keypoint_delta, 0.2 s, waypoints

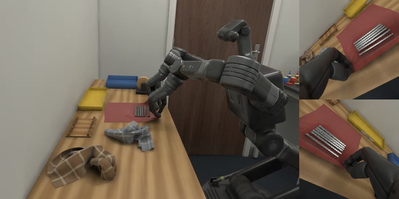R 44 391 1193, 10 99 0, -99 10 -6, 0, tips 17 51 121, 27 52 126, 5 41 119, -11 43 56, -22 42 51. L 59 392 981, 11 99 1, 99 -11 5, 0, tips 18 -44 122, 17 -55 125, 5 -42 120, -10 -43 56, -22 -42 51. Base. Camera 1231, 2 32 95, 100 -6 0

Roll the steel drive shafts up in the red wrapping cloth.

R500501500500499500500499500t503522486i492483492m499496497r500500500l501499500 L500501500500499499500499499t502473486i502519492m500505497r500500500l500500500 B500500500
